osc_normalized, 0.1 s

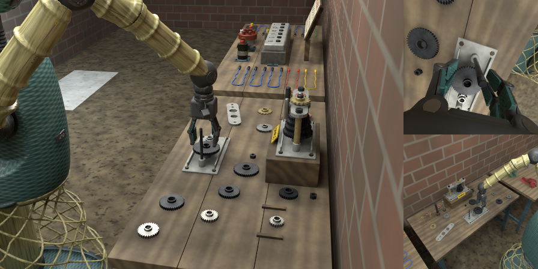R 659 129 99, -1 1 -100, -100 -1 1, 64. Base. Camera 971 -1181 784, -21 87 -44, 97 23 -3

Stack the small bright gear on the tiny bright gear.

[0.029, -0.138, -0.013, 0.000, 0.000, 0.000, 0.06, 0.000, 0.000, 0.000]
